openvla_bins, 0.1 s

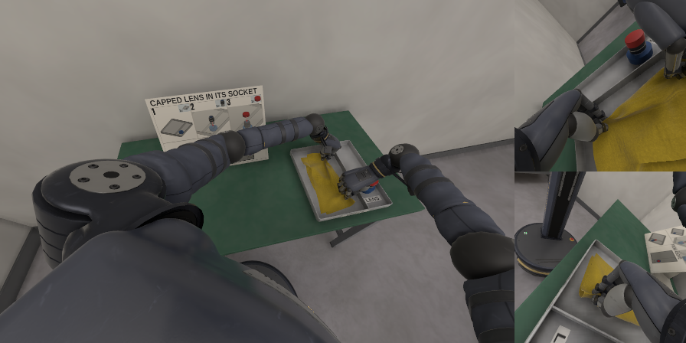R 339 91 675, 0 56 83, -98 17 -11, 0, tips 17 36 123, 22 48 125, 3 43 124, -12 47 121, -27 49 109. L 299 -60 780, 0 56 83, -98 17 -11, 0, tips 15 -38 125, 21 -52 126, 3 -52 126, -13 -48 122, -28 -49 109. Base. Head 36 56. Camera 637, 0 -56 -83

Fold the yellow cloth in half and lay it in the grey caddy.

128 128 128 128 128 128 0 128 128 128 128 128 128 128 128 128 128 128 128 128 128 128 128 128 128 128 128 128 19 127 142 132 129 118 130 128 121 129 128 123 128 128 122 128 128 128 128 128 128
